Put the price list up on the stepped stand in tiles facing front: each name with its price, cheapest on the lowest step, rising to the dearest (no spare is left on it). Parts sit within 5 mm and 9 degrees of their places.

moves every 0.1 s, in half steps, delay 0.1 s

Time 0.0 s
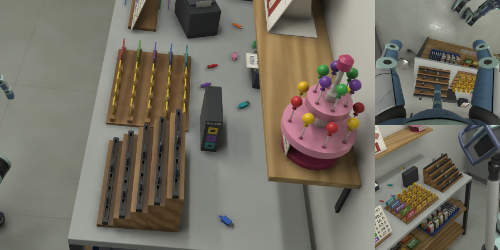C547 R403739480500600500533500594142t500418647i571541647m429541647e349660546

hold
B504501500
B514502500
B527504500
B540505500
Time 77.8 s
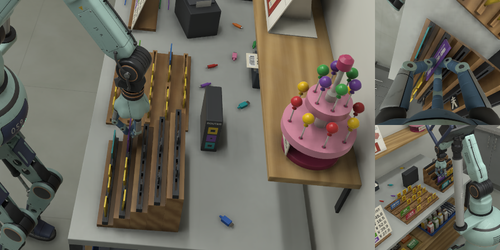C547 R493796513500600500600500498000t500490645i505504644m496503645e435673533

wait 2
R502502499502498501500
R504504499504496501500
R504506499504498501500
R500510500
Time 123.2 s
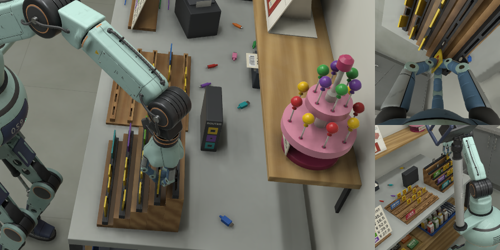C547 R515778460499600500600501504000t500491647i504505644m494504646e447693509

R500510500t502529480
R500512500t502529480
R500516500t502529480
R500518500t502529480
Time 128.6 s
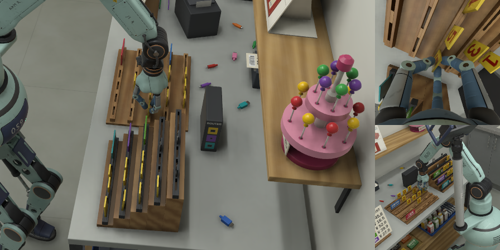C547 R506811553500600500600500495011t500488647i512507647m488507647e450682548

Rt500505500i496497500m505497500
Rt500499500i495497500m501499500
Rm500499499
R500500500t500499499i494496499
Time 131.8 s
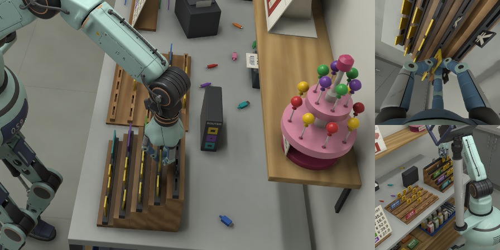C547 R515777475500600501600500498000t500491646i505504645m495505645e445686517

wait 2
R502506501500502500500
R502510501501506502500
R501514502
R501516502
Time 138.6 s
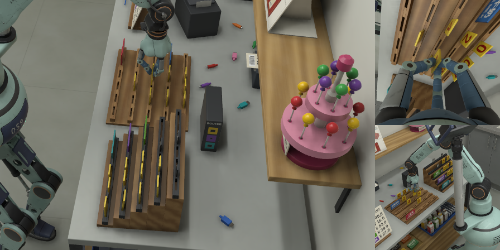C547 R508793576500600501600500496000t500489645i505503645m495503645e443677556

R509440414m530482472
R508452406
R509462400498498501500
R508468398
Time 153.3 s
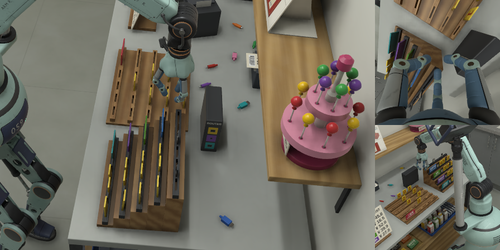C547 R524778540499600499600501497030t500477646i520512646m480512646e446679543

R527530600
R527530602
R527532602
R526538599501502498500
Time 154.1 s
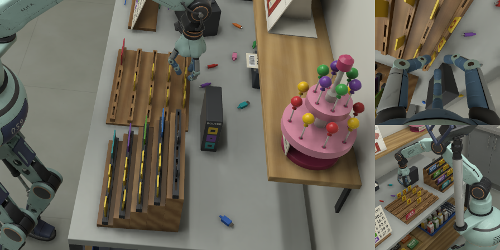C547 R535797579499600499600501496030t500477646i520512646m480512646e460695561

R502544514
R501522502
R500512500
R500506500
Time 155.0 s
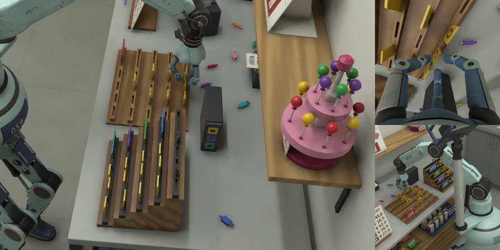C547 R535804581500600500600500496030t500477646i520512646m480512646e463699562

R502528499t500505500i496498500
R500526500502500499500t500505500i496497500m504498500
R498522501t500504500i496497500m504498500
R500514500t500504500i496497500m504498500
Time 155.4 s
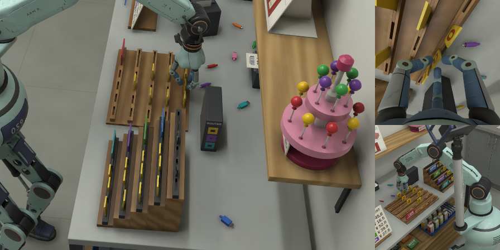C547 R535810581500600501600500496019t500483646i515509647m485509646e464701562

Rt500504500i496497500m504497500
Rt500504500i496498500m504497500
Rt500504500i496498500m504497500
Rt500505500i495498500m504498500
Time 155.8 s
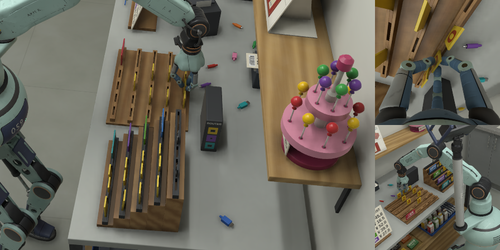C547 R535811581500600501600500496009t500487647i511506647m489506647e465702562

Rt500499500i495497500m501500500
R500498500t500499500i495497500
R500494500t500506497i494495496m507495496
R500478500t500518491i482489486m520488487
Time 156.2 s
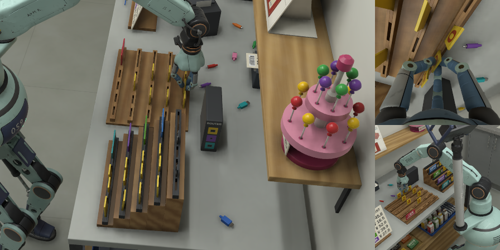C547 R535811581500600501600500496005t500487647i507505648m491506647e464701562

R499460498t500527483i473483474m529482475
R498432492t500529481i470481471m531481471
R498412486i471482472
R498404471t500527482i470482471
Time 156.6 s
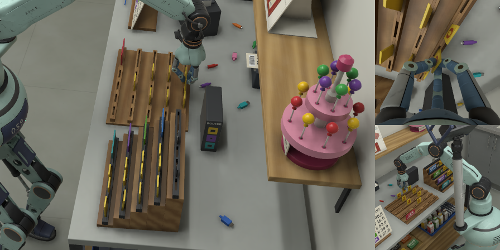C547 R535799580500600501600500496000t500490646i505504646m495504645e460695561

R497404455
R495414439
R494424429
R495434418
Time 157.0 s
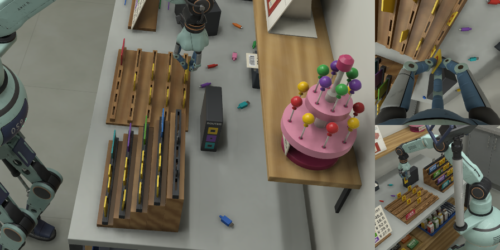C547 R534780569500600501600500496000t500491646i505504646m495504645e453686554

R495442410
R493452404499498502500
R493462402
R493468398
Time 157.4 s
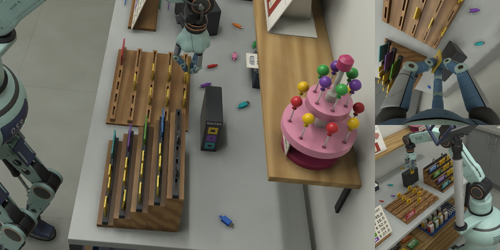C547 R533768550500600501600500497000t500491646i505504646m495504645e449682546

R493472396500500500500
R491478396
R492482394
R492486394
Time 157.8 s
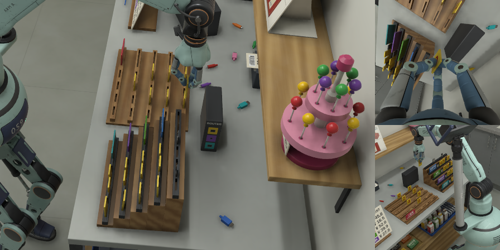C547 R531762527500600502600500497000t500491646i505504646m495504645e447681537

R492486394
R492486392
R492486392
R492488394
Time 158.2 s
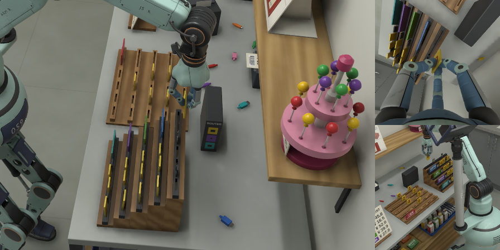C547 R529759504500600502600501497000t500491646i505504646m495504645e448684528

R492486392
R492488394
R492490394
R491500396500498500500
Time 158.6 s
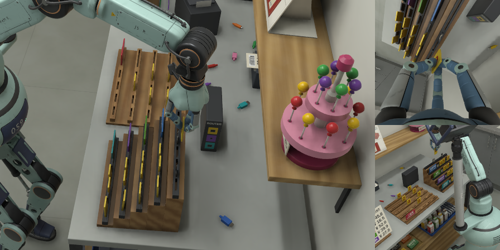C547 R528756480499600502600501497000t500491646i505504646m495504645e451692517

R492514400
R494538421
R497558445498500501500
R499550473
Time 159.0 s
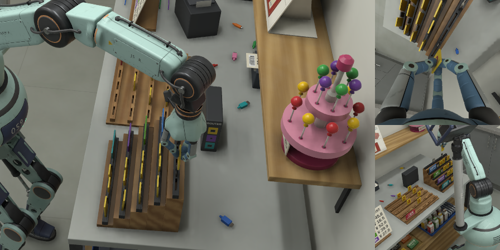C547 R526761461499600502600501498000t500491646i505504646m495504645e454702506

R500534492
R500520500
R501512502
hold
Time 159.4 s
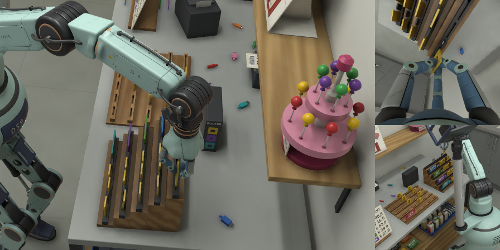C547 R526768459499600502600501498000t500491646i505504646m495504645e454703506

R500502500
hold
hold
hold
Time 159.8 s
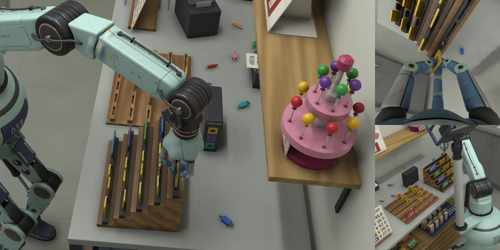C547 R526769459499600502600501498000t500491646i505504646m495504645e454703506

R502504501500502500500
R503510503499502502500
R502514501499502502500
R500516500
R500518500
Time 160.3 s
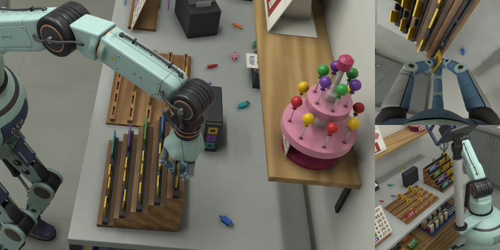C547 R526771459498600501600502496000t500491646i505504646m495504645e455704506

R500518500
R500514500
R500510500
R500506500
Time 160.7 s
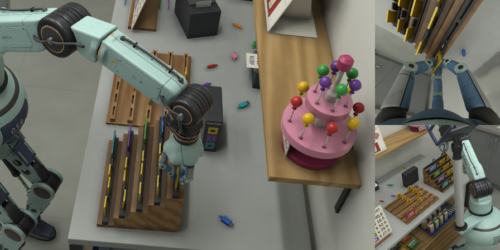C547 R526775459498600501600502496000t500491646i505504646m495504645e455704506

hold
hold
Rt500514492i483489488m517490488
R500500500t500499500i499500500m501500500
Rt500498500i502501500m498501500
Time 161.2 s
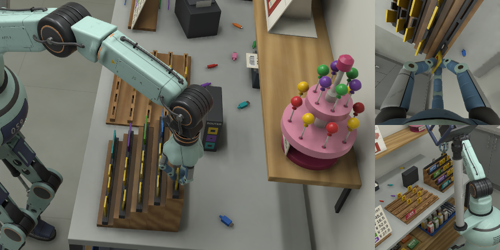C547 R526775459498600501600502496000t500490646i505504646m494505645e455704506

Rt500496500i503502500m497502500
R500500500t500491500i510505500m491505500
R500494500t500486499i512506500m489505500
R500478500t500491500i511505500m490505501
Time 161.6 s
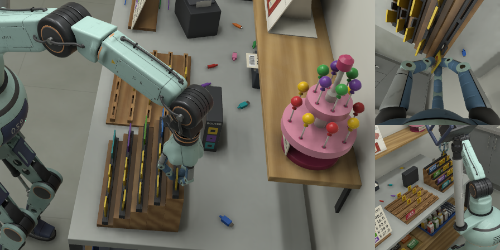C547 R526775459498600501600502496013t500483646i510508646m489508646e455704506

R499460504t500496500
R500440521
R498432544t500501500m498500500
R498452573
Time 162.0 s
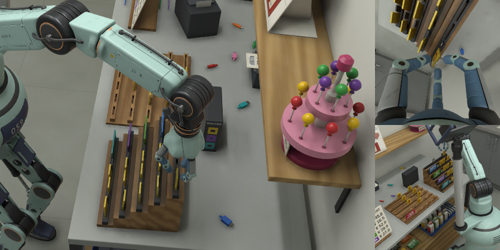C547 R526765462498600501600502496029t500476646i519512646m481512646e453699509

R497486597500500500500m499500500
R497508605
R497520605
R499524604
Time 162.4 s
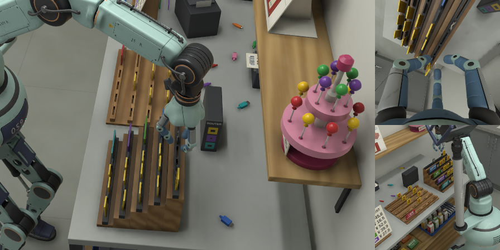C547 R525762483499600500600501496030t500477646i519512646m480511646e449687521

R499526604
R497526605
R497524605
R497524605502500499500
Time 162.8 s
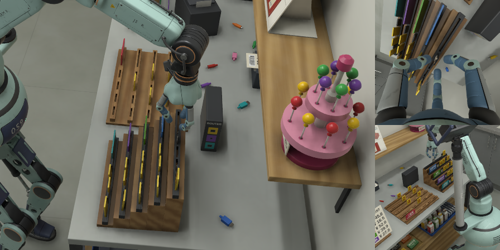C547 R525768505498600500600502496030t500477646i519512646m480511646e446681531

R496526603
R497526605
R497524605
R497524605
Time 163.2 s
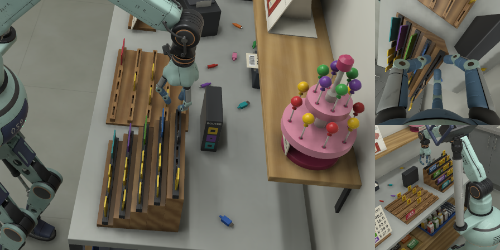C547 R524773528499600500600501496030t500477646i519512646m480511646e445679540

R498526607
R498526602
R496526603
R496526603
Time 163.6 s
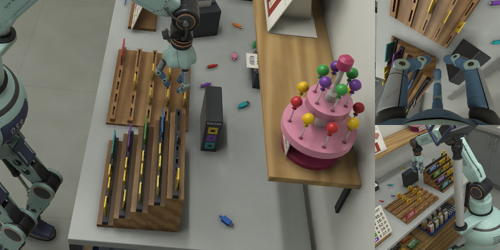C547 R524779551499600500600501496030t500477646i519512646m480511646e446679548

R497524605501500498500
R497524605
R496526603
R496534603
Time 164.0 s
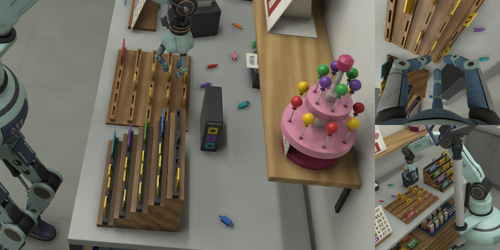C547 R523784574500600500600500496030t500477646i519512646m480511646e449682557

R497544599
R497558582
R499568563
R499560534
